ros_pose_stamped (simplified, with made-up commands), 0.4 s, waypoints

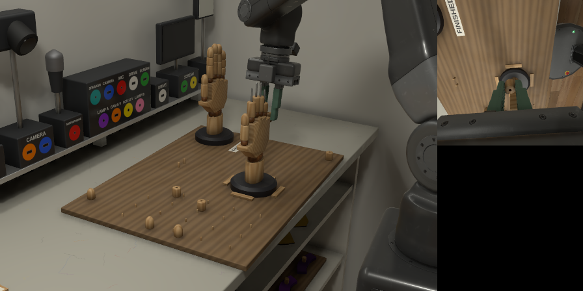R 465 -247 159, 1 13 -99, -100 6 0, 17. Base. Camera 55 940 585, 38 -85 -38, -91 -42 3
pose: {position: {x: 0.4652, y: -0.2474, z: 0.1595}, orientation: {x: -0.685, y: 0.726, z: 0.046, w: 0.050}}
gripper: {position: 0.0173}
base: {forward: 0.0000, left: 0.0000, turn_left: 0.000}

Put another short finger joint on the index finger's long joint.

pose: {position: {x: 0.4646, y: -0.2069, z: 0.2916}, orientation: {x: -0.685, y: 0.726, z: 0.047, w: 0.050}}
gripper: {position: 0.0000}
base: {forward: -0.0002, left: 0.0000, turn_left: 0.000}
